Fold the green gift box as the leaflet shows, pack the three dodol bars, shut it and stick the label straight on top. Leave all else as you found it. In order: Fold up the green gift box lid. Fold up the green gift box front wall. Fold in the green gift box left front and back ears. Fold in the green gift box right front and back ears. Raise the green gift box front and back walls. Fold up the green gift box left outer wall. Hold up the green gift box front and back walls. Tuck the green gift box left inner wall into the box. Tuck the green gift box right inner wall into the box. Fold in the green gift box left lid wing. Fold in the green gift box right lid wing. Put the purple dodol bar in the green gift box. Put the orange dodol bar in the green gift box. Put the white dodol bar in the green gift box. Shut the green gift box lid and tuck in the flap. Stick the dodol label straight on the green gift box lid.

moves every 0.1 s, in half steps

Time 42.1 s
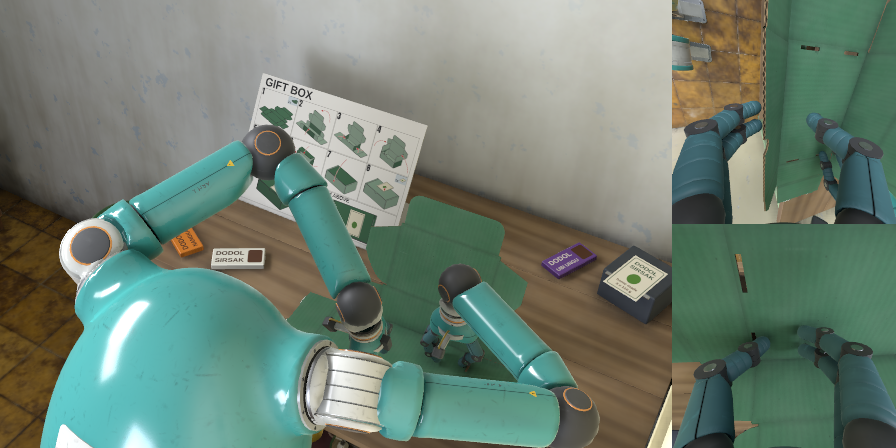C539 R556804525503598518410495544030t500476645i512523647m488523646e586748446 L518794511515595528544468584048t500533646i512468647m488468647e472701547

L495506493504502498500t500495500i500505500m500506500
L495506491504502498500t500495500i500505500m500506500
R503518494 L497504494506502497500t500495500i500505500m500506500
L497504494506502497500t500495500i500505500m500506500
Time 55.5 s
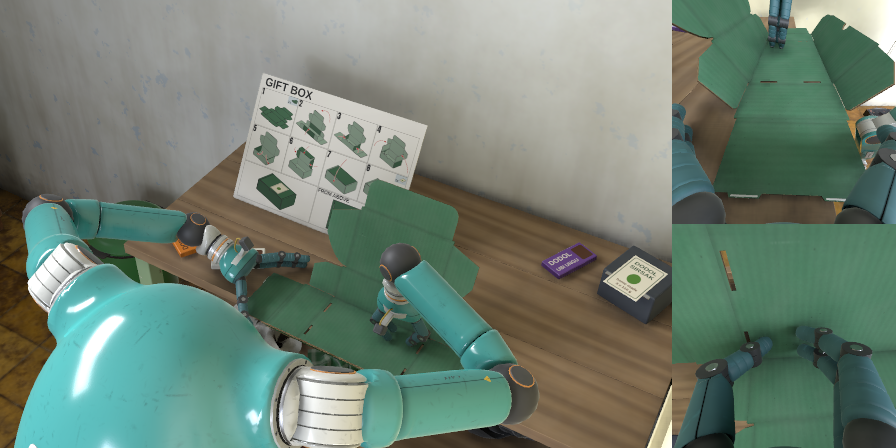C539 R532804538505598517414496551026t500478645i512521646m488522646e568757464 L473806564580538454448505415126t500602626i512399629m488398629e363754565

L541500472e518528498
L541498474e520524498
L540496484496500500500
L539490496490500501500
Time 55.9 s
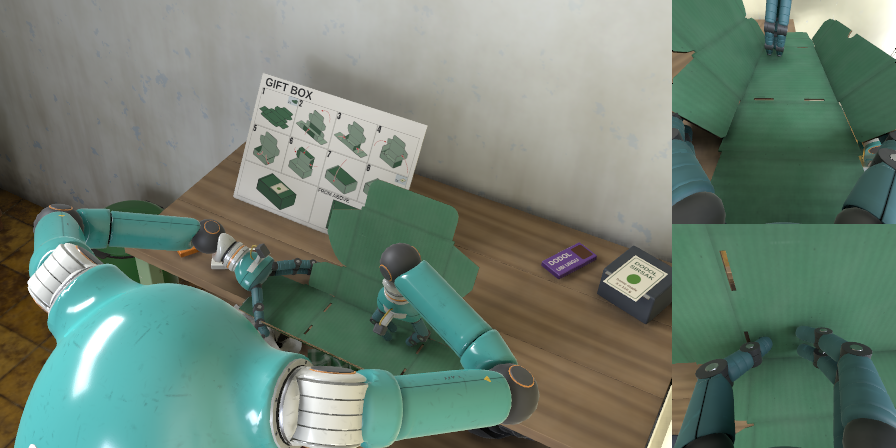C539 R532804538505598517414496551026t500478645i512521646m488522646e568757464 L482805559580537453448504415126t500602625i512398629m488398629e368759565

L541484511485498504500i500499499
L546478521481496506500
L550482518483486504500e532512506
L550490506487474505500e514510500
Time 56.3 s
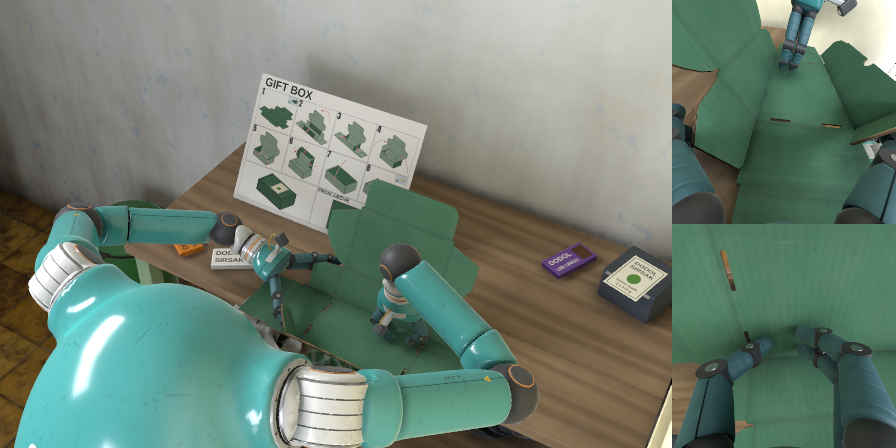C539 R532804538505598517414496551026t500478645i512521646m488522646e568757464 L491801561581534453452492412126t500602625i512399629m488398629e376761567

L533498490496464504500
L514502481502458500500
L500504482504468498500
L497504490
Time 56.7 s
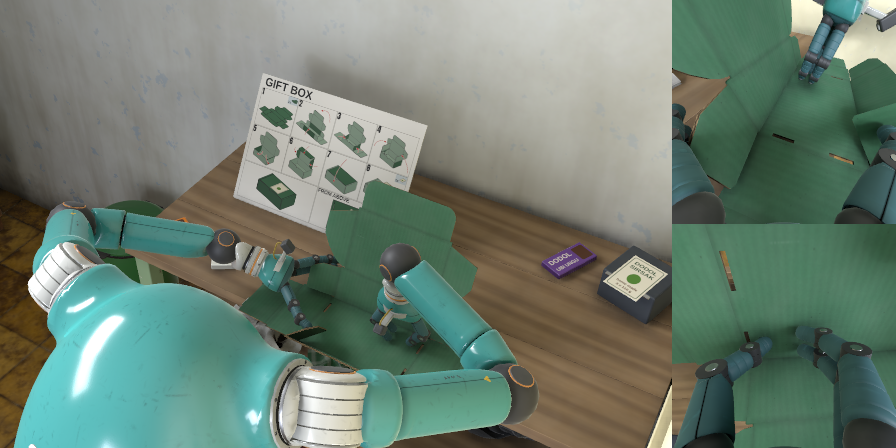C539 R532804538505598517414496551026t500478645i512521646m488522646e568757464 L496801559590534475476492403126t500602625i512399629m488398629e372758567

L499504510498516502500
L495502524496538502500
L474508513502542498500i500498499
L454514497510534497500i500499499
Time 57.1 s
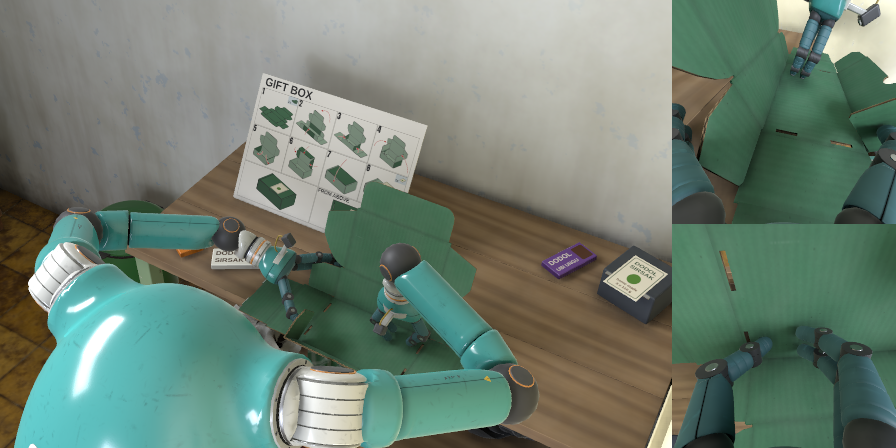C539 R532804538505598517414495551026t500478645i512521646m488522646e568757464 L493801561583534457457492410126t500602625i512398629m488398629e375762566

L444518476519520496500e463494490
L448516458521508494500e445488486
L460504445515502496500
L474488441504502498500
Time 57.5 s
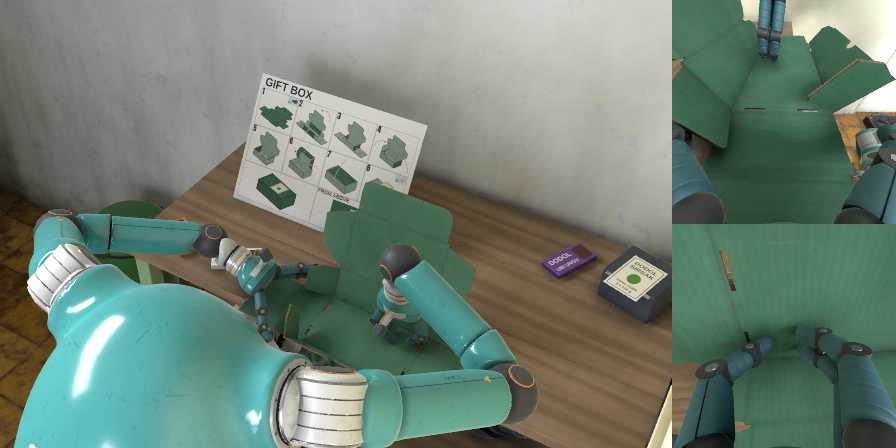C539 R532804538505598517414496551026t500478645i512521646m488522646e568757464 L482804552580537454449505414126t500602625i512399629m488398629e366761563

L492474445493502505500
L508466451483500510500
L523464456479500512500i500499499
L536468462479502512500i500499499
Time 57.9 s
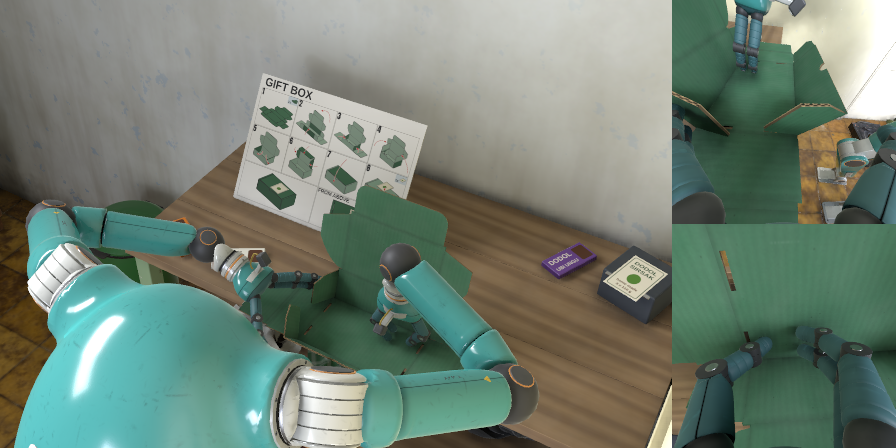C539 R532804538505598517414496551026t500478645i512521646m488522646e568757464 L482797541578537450449493414126t500602625i512398629m488398629e365756565

L547480473483502510500
L550494483487500507500i500499499e552498520
L537500494494500503500e539500512
L514502504
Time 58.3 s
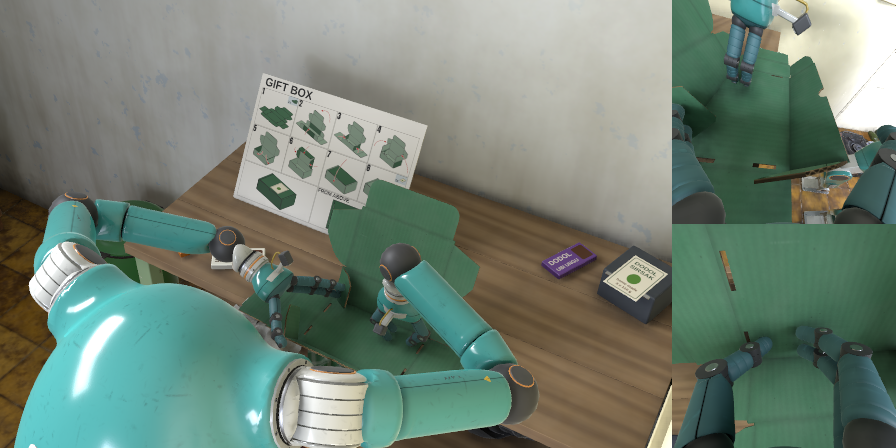C539 R532804538505598517414496551026t500478645i512521646m488522646e568757464 L491794537576537446449482416126t500602625i512398629m488398629e375755569

L477506509506502497500
L448510518513500493500
L446520532517500490500
L463530542521500488500i500499500
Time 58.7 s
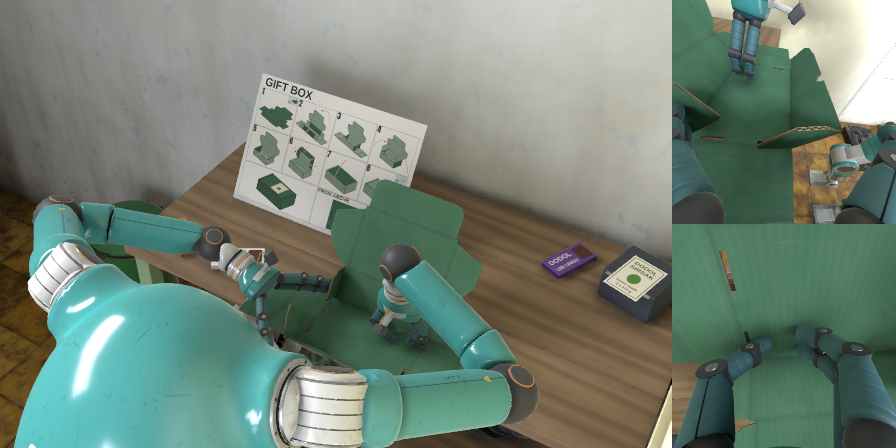C539 R532804538505598517414496551026t500478645i512521646m488522646e568757464 L483797541578537449449491415126t500602625i512398629m488398629e366755565

L488534549517500490500
L506532553511500493500
L514528552507500495500e522522500
L515524548506500497500i500501500
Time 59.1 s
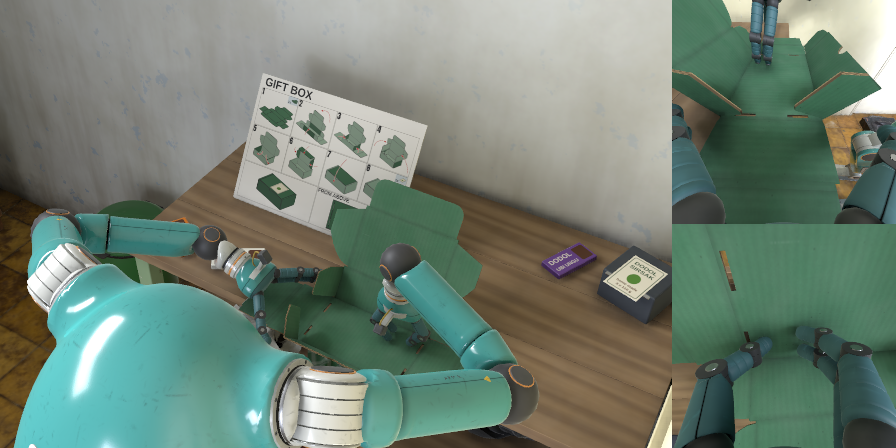C539 R532804538505598517414496551026t500478645i512521646m488522646e568757464 L483803552580537453448503414126t500602625i512397629m488398629e367761563

L509516531
L505506513
hold
L502502502
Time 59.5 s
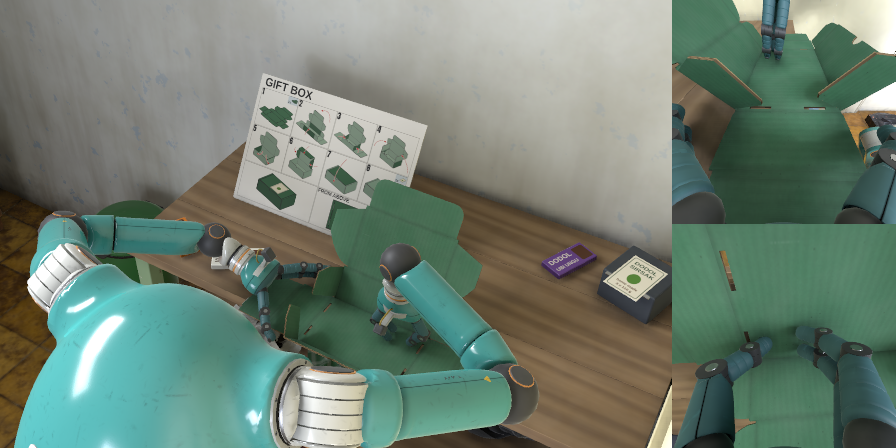C539 R532804538505598517414496551026t500478645i512521646m488522646e568757464 L484805556580537454448505415126t500602625i512398629m488398629e369762564

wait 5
L502502502
hold
hold
hold
R500504498t500494503i500506503m500505502 L480500514t500492508i500510506m500510506
R500490498t500475506i500520504m500523505 L457498527t500488510i500513508m500513508
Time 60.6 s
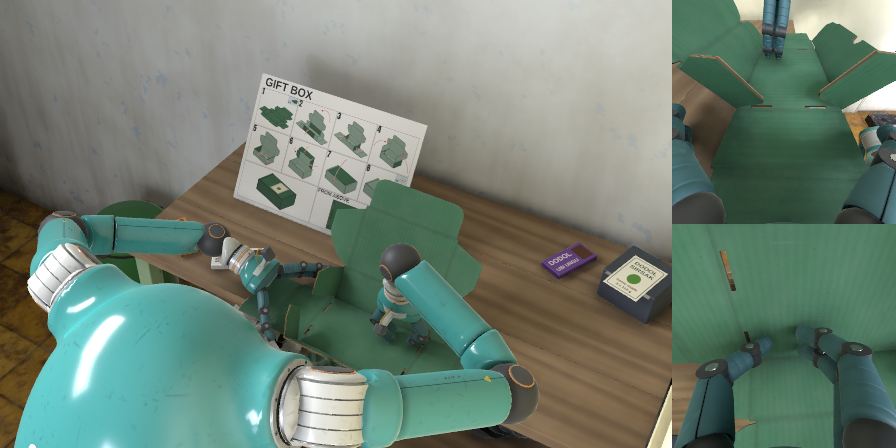C539 R532804538505598517414496551027t500478645i512521646m488523647e568757464 L483806557580537454448505414126t500601627i512400630m488399630e368762563

R500468498t500457504i500539504m500539503 L451488529502500504500t500488510i500513508m500512507
R500448500t500455499i500543500m500541499 L457476521503500508500t500486510i500512508m500511507
R500440500t500470496i500531497 L466456516506498517500t500488508i500512508m500512508
R500440498t500484496i500520496m500518496 L477442507507500525500t500488508i500511508m500512508
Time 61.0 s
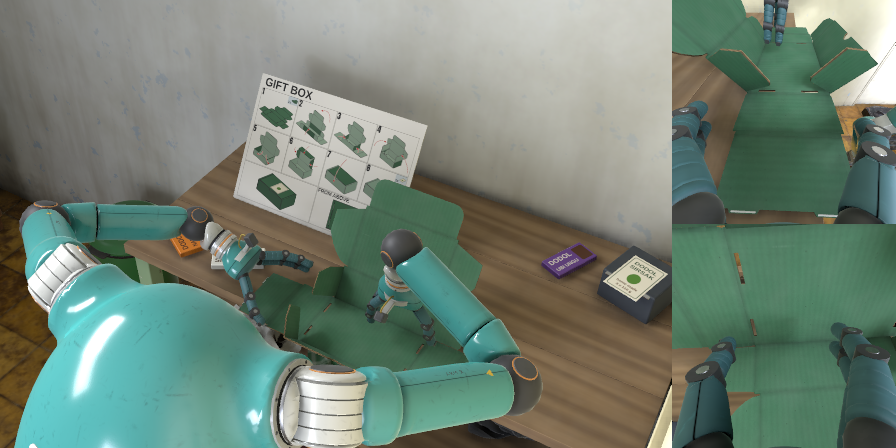C539 R532794538505598517414495551116t500431648i512564649m488565649e570752466 L473800563578544455449504414126t500585639i512416640m488415640e361753564

R500440500t500492497e507462511 L492432499511500531500t500489506i500512506m500512507
R502448498500502502500e511450505 L507430491514500534500t500490504i500512504m500512505
R512474485496514516500t500498499e518470480 L524432483516500534500t500491502i500513502m500512503
R523502472490526531500t500501500 L537436474516500534500i500512501m500511501
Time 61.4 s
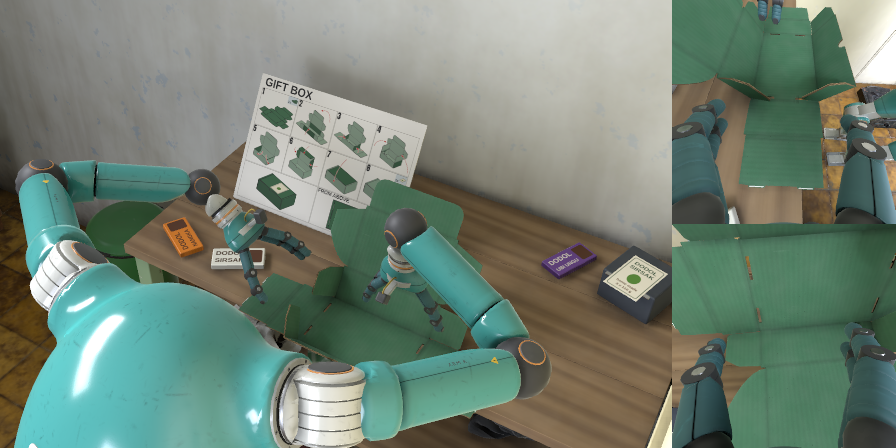C539 R533783536501599516417492555126t500424645i512574647m488573647e572744466 L474786561564566461448500414125t500572646i512430647m488429647e364734570

R530516467490534539500t500501500 L550446469514500534500t500497500i500512500m500512500
R528516467490534539500 L556458470512500534500t500496500i500511500m500511500e591456532
R528518467490534537500 L558474468507500531500t500490500i500511500m500511500e606468526
R528518467490534537500 L560486464501502528500t500490500i500512500m500511500e611482518
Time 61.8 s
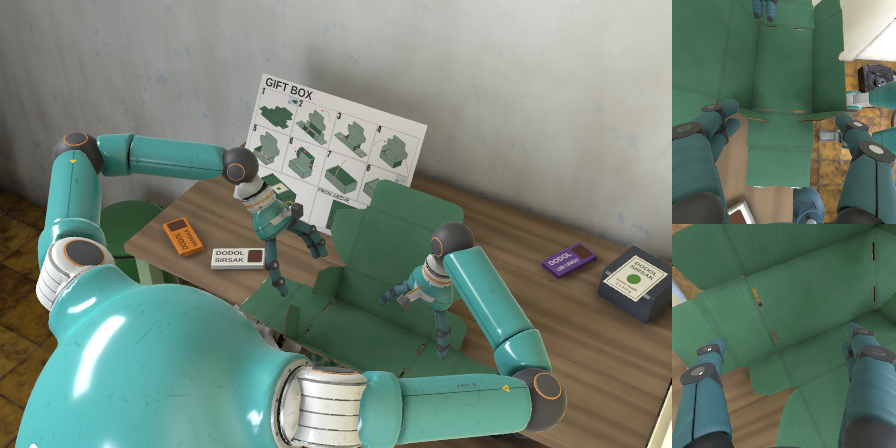C539 R539787529476596512438475575126t500425646i512574647m488573647e576747452 L485777555546583468448496414104t500566646i512445647m488443647e384724576

R528516467490532539500e505520438 L565498463497502526500t500490500i500512500m500511500e611492512
R526520467490532539500e500530442 L565510463495502526500t500492500i500511500m500511500e610498504
R527518471490534537500 L567508463495502524500t500492500i500512500m500511500
R527520471490534537500 L562508467496502522500t500491500i500512500m500511500
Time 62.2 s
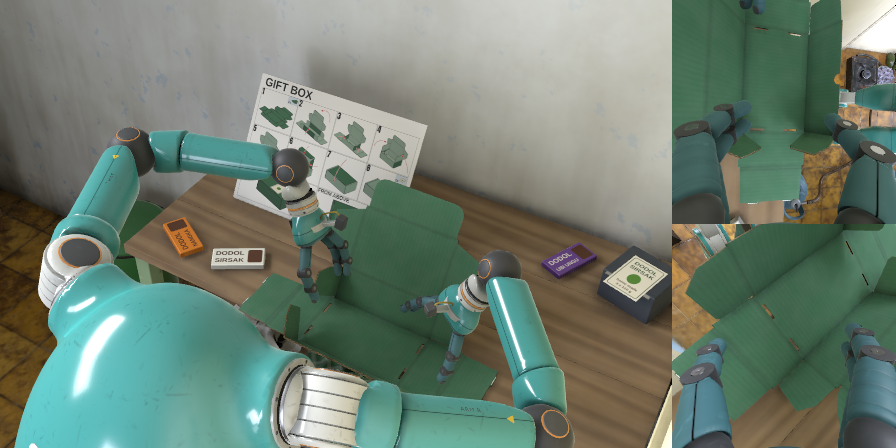C539 R544790522452586514468467589126t500425646i512574647m488573647e576752439 L498778547528590466449484416080t500554646i512458647m488456647e408723577

R525522473490532539500 L537506478496500514500t500491500i500512500m500512500
R525520473490532539500 Lt500490500i500512500m500512500
R525520477490532537500 L498500500500500500500t500490500i500512500m500512500
R527522479490534537500 Lt500491500i500513500m500513500
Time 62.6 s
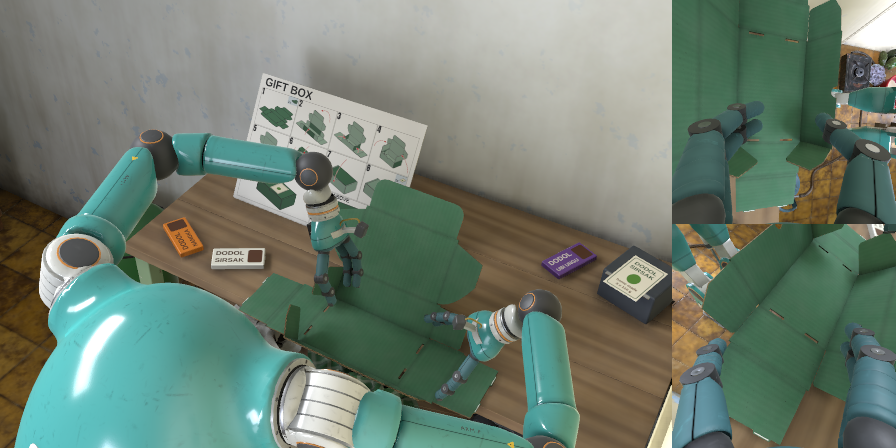C539 R550794516433571523501470595126t500425646i512574647m488573647e575756429 L503779544522591464450479416055t500543646i512472647m488470647e416723576

R526522481490534537500 Lt500489500i500513500m500513500
R526522483490532537500 Lt500488500i500512500m500513500
R524526487492532537500 Lt500487499i500506499m500508499
R521530492492532537500 Lt500487499i500505499m500507499
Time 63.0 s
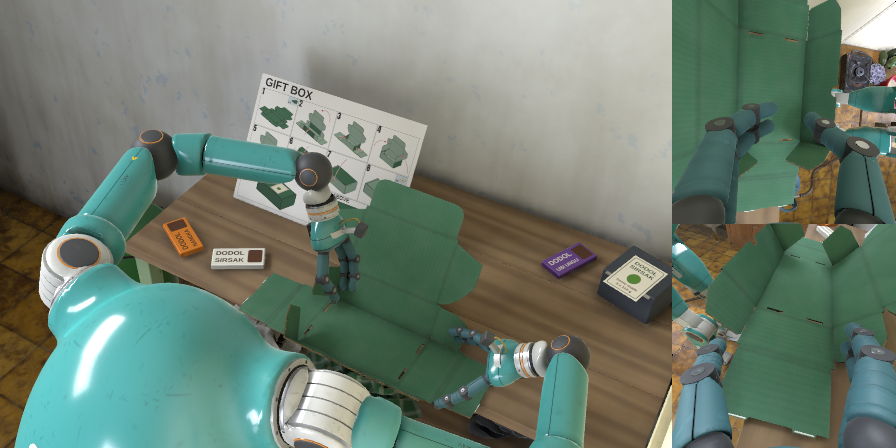C539 R555799512423552538533481593126t500425646i512574647m488573647e571762421 L503779544522591464450479416028t500530646i512485647m488484647e416723576

R516530504490530533500 Lt500487500
R509528513493524527500 Lt500488500i500502500m500503500
R505518511496514516500 Lt500498499i500503499m500503499
R502508504 Lt500492496i500508497m500508497
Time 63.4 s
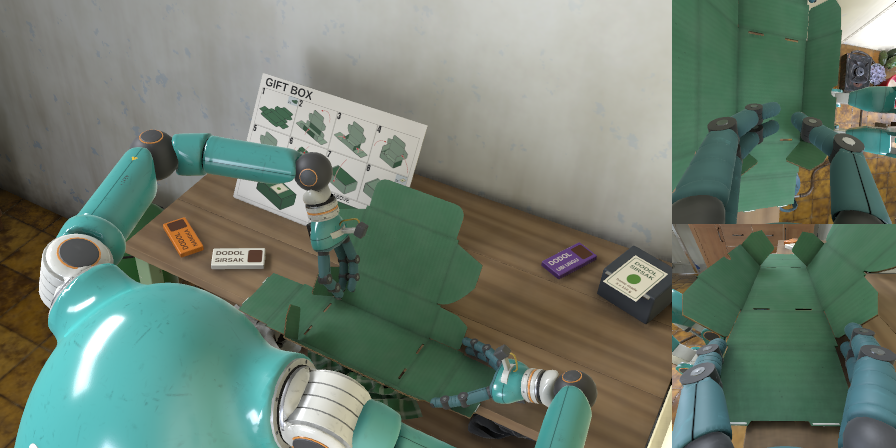C539 R558805514422538549551494586126t500425646i512574647m488573647e568769421 L503779544522591464450479416011t500516645i512488646m488488646e416723576

Lt500498499i500501500m500501500
R500502500500500500500 Lt500491498i500503499m500504499
Lt500488496i500506498m500506498
Lt500487495i500508497m500508497
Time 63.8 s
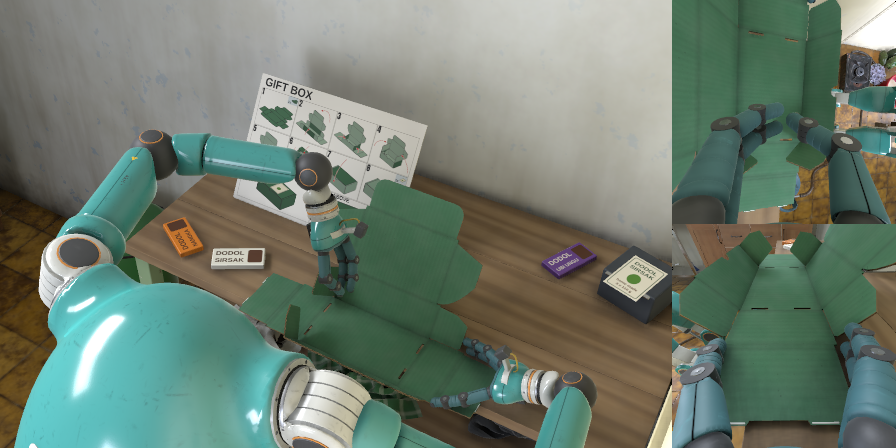C539 R558805514422537549551495586126t500425646i512574647m488573647e568769421 L503779544522591464450479416000t500509643i512493645m488493645e416723576

Lt500504503i500495502m500495502
hold
Lt500508504
Rt500495498i500505498m500505498
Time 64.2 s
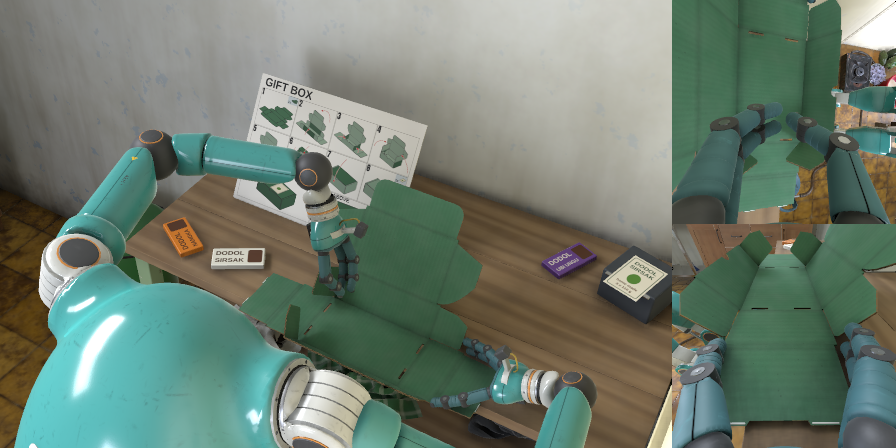C539 R558805514422538549551495586126t500425646i512574647m488573647e568769421 L503779544522591464450479416005t500512645i512489646m488489646e416723576

Rt500486491i500514492m500515492
Rt500478485i500523486m500523486
Rt500478483i500523484m500524484
Rt500484487i500517488
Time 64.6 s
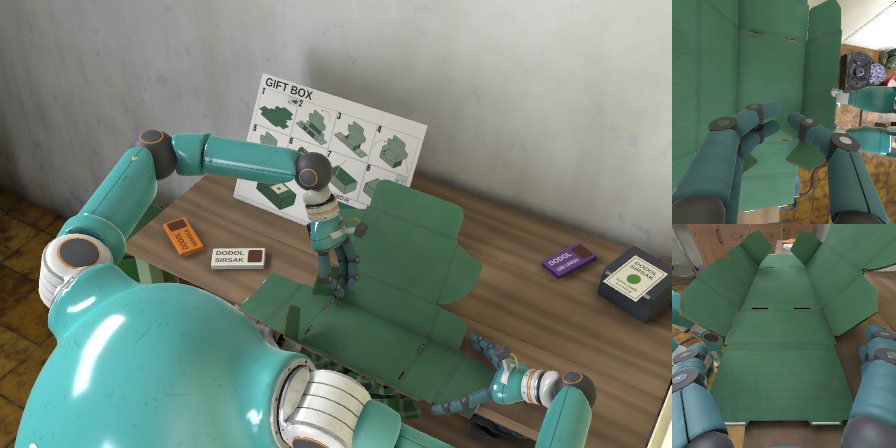C539 R558805514422538549551495586126t500406633i512594636m488593636e568769421 L503779544522591464450479416007t500513645i512488646m488488647e416723576

Rt500492493m500509493
hold
hold
R496500502t500500499 L500524502
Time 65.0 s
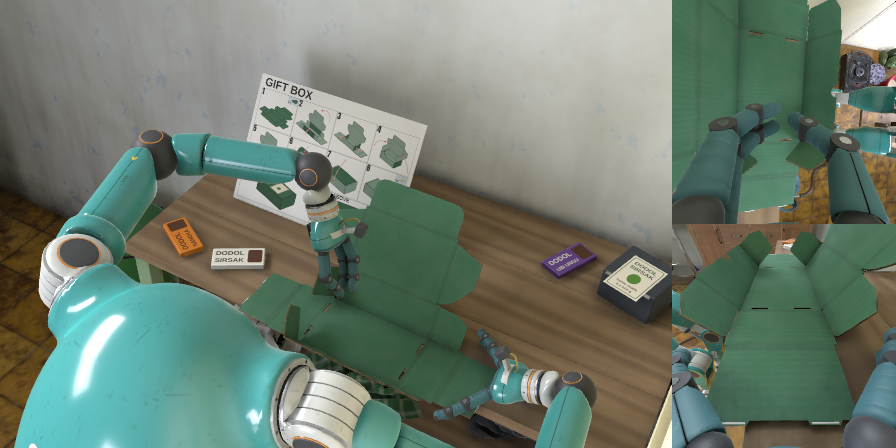C539 R558805514422538549551495586126t500398626i512603629m488602629e568769421 L503779544522591464450479416007t500513645i512488646m488488647e416723576

R491500505 L500548504
R491502507 L500558504
R493502507 L498556504
R491502505 L498556504e498524500
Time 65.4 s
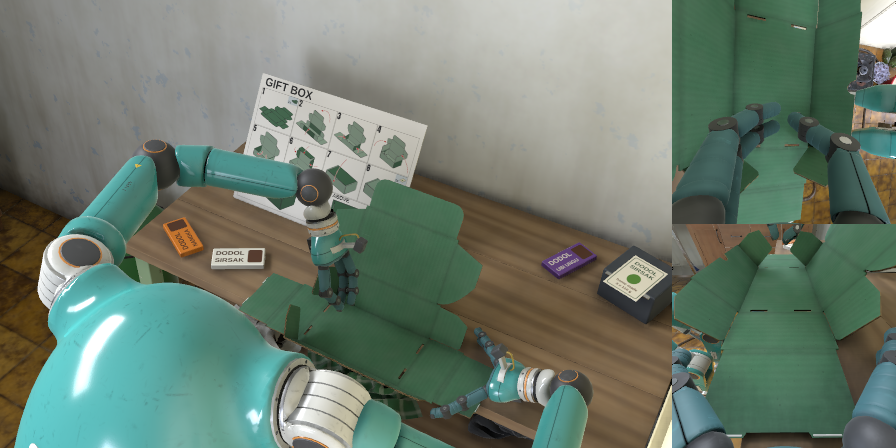C539 R556805515422538549551495586126t500398626i512603629m488602629e567769421 L502790544522591464450479416007t500513645i512488646m488488647e416730575

R491502505 L498556504
R494502503 L500550502
R491500507 L500540500
R476500513 L500532500
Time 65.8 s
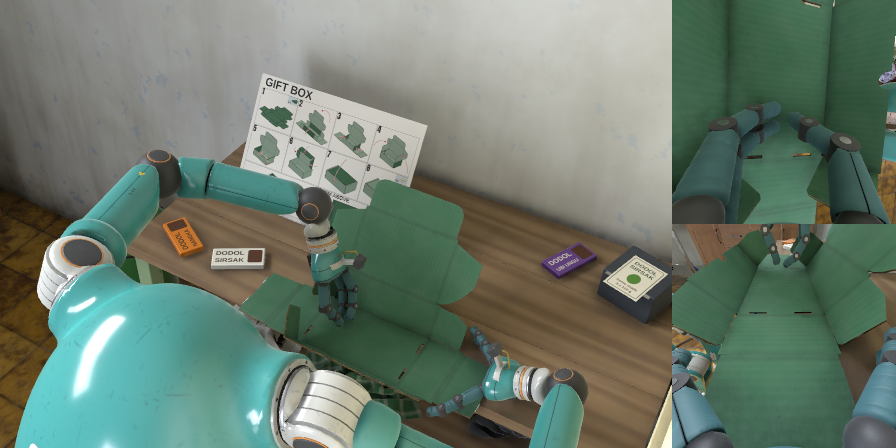C539 R554805516422538549551495586126t500398626i512603629m488602629e567770421 L502801545522591464450479416007t500513645i512488646m488488647e417735575

R466500520 L500524500
R469496527496500504500 L500512500
R476488534493502509500i500499500 L498506500
R485480543489504513500
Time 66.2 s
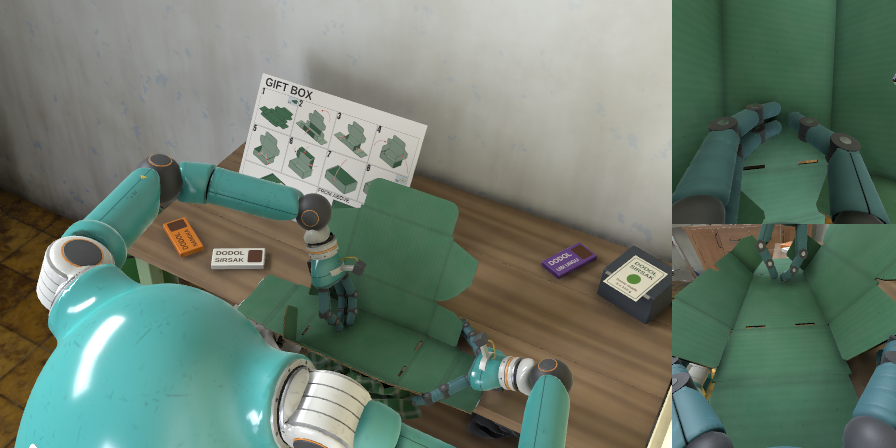C539 R548804522421536549552499585126t500398626i512604628m488602629e567772425 L502803545522591464450479416006t500513645i512488646m488491645e417737575

R491478547484508514500e507492541 Lm500496502
R483482544487520513500
R476492532491534507500 Lm500494503
R477500507498544500500
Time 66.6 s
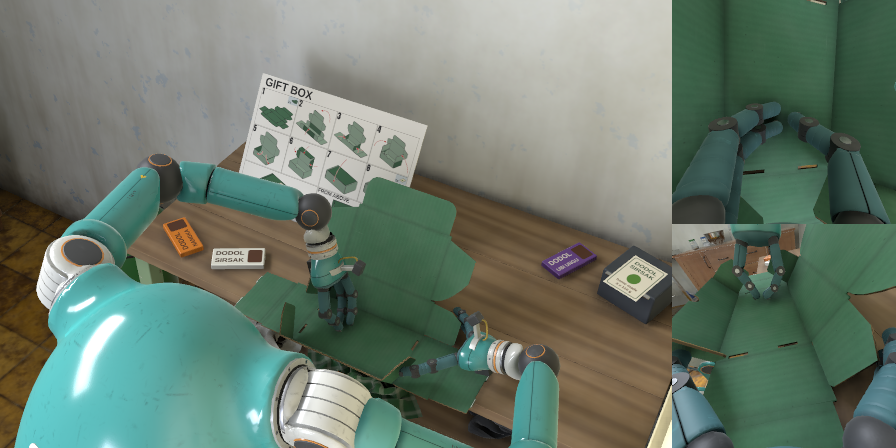C539 R545801531425534557563511577126t500398625i512601629m488602629e567772427 L502804545522591464450479416006t500513645i512488646m488491645e417736575

R485502490502544496500 Lm500493503
R492504485504532496500i500501499 Lm500492503
R497502492502516498500
R505500507498488502500 Lm500492503
